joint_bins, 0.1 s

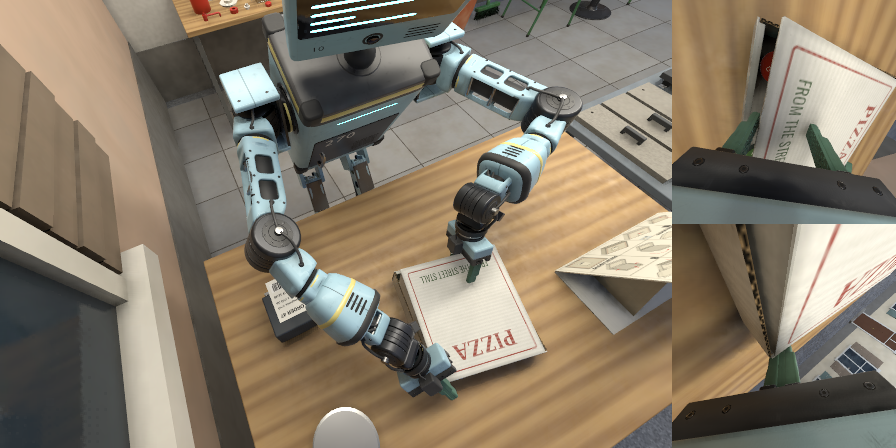R joints 115 19 -115 56 95 -17 51, 774 -106 56, 65 41 -64, -4 86 50, 0. L joints 117 27 -96 101 71 -76 -21, 553 80 96, 31 -5 -95, 94 -14 31, 66. Torso joints 386. Base. Camera 707 -315 835, -48 19 -86, 43 90 -4

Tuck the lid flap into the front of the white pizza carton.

128 128 128 128 128 128 128 0 128 124 131 116 148 119 115 162 128 128 128 128
